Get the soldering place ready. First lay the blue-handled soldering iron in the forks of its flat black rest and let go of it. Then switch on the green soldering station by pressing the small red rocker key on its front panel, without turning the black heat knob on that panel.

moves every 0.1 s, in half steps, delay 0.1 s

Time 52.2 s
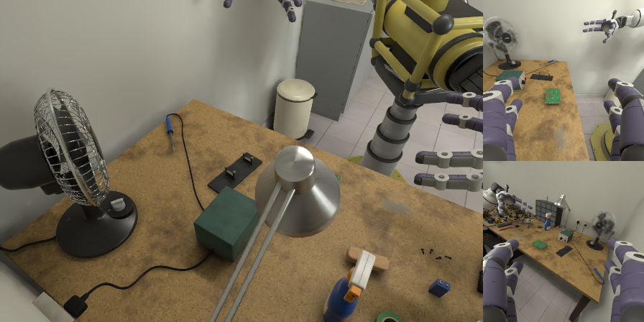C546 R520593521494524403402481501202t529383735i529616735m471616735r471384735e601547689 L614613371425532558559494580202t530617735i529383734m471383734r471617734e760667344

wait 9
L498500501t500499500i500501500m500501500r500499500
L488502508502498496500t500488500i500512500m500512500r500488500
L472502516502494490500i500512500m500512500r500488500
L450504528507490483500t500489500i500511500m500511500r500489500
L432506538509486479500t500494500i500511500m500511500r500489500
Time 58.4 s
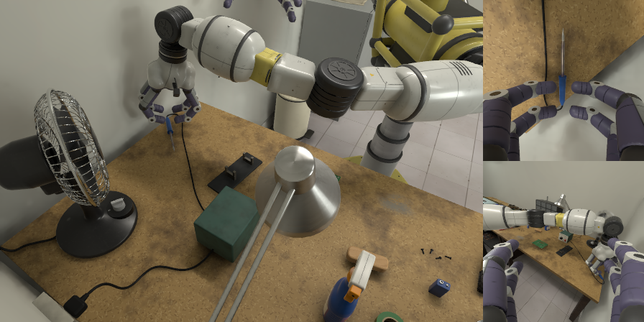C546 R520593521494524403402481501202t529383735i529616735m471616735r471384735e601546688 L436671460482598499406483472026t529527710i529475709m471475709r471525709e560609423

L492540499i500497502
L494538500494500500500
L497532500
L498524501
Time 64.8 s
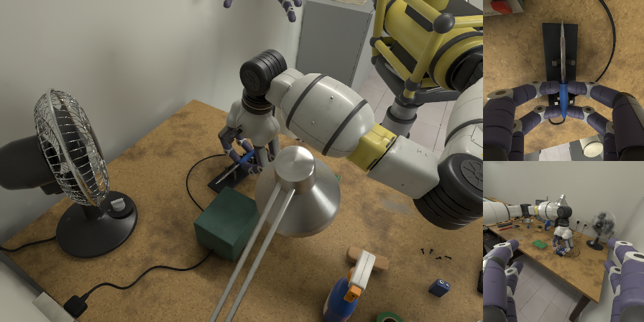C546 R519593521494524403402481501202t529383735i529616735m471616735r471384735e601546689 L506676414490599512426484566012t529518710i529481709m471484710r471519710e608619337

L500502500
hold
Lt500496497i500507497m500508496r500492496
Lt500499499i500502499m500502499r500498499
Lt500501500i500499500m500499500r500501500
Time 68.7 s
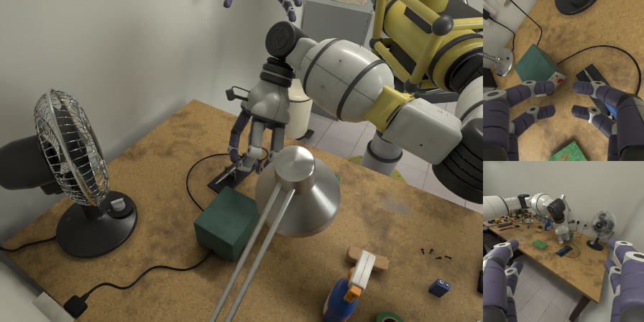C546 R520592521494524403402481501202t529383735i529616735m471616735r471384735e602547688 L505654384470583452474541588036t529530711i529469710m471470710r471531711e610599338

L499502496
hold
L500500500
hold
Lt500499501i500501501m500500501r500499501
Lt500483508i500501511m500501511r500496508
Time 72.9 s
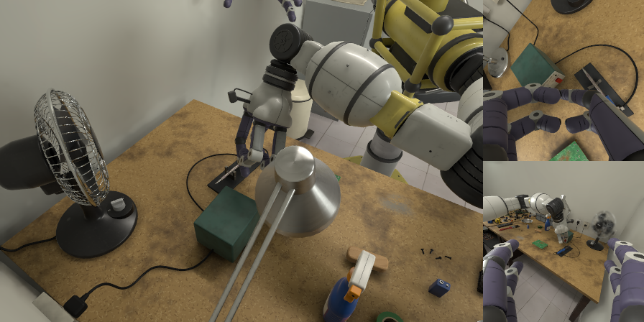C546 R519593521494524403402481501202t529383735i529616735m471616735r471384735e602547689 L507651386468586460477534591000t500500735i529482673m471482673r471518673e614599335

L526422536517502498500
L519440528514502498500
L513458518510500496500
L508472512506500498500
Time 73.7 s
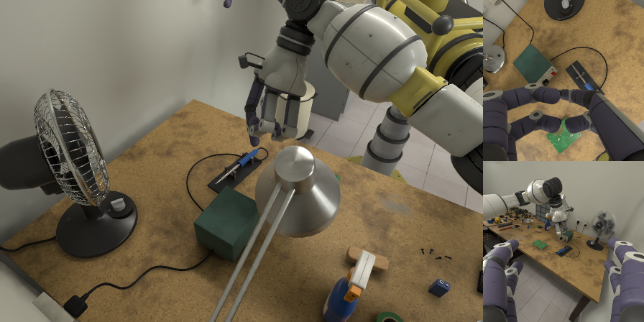C546 R519593521494524403402481501202t529383735i529616735m471616735r471384735e602547689 L512636394468590471478523595000t500500735i529482673m471482673r471518673e616594335

hold
Lt500501501i500500502m500500502r500501502
Lt505520507i500493520m500494520r500507520
Lt513555512i500465551m500465551r500536551
Lt521586507i500424559m500424559r500576559
Lt523589495i500417540m500417540r500583540
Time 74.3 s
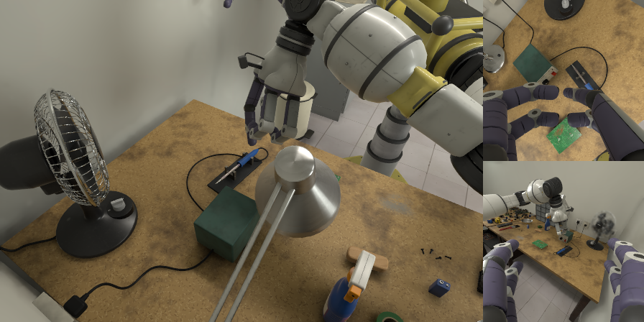C546 R520593521494524403402481501202t529383735i529616735m471616735r471384735e602547689 L512636394468590471478523595023t505522742i529474696m471474697r471526696e616594335

Lt516562489
Lt509532490i500471498m500471498r500528499
Li500487497m500487497r500513497
Lt501504498i500492498m500492498r500508498
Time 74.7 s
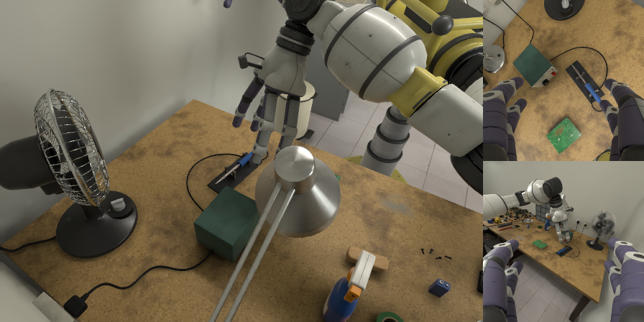C546 R520593521494524403402481501202t529383735i529616735m471616735r471384735e602547689 L512636394468590471478523595200t529615736i529389736m471389736r471611736e616594335

hold
hold
hold
hold
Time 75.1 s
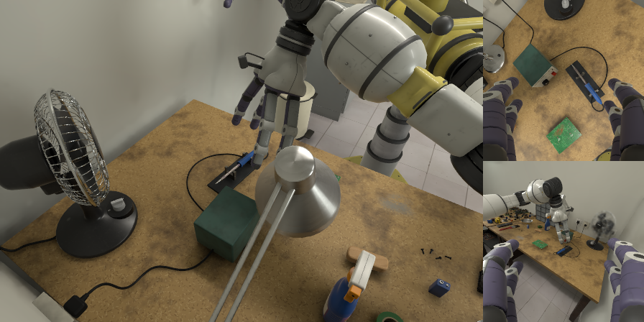C546 R520593521494524403402481501202t529383735i529616735m471616735r471384735e602547689 L512636394468590471478523595202t529617735i529383734m471383734r471617734e616594335

hold
hold
hold
hold
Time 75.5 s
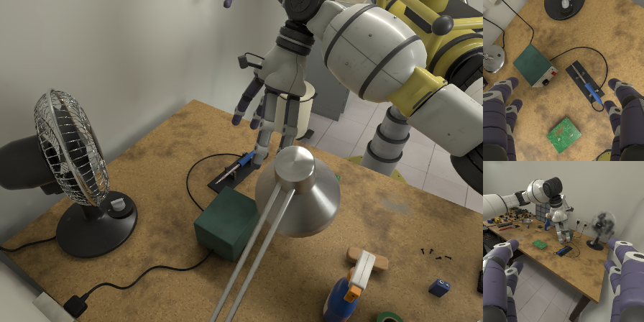C546 R520593521494524403402481501202t529383735i529616735m471616735r471384735e602547689 L512636394468590471478523595202t529617735i529383734m471383734r471617734e616594335

hold
hold
hold
hold
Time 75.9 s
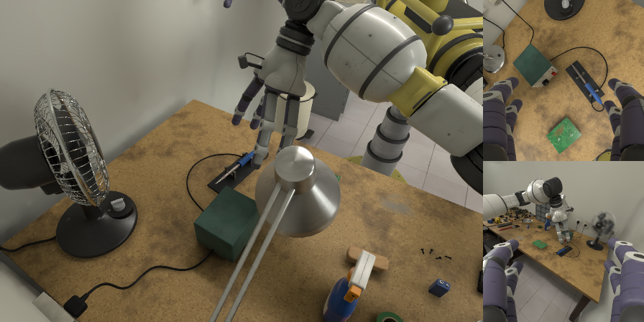C546 R520593521494524403402481501202t529383735i529616735m471616735r471384735e602547689 L512636394468590471478523595202t529617735i529383734m471383734r471617734e616594336

done
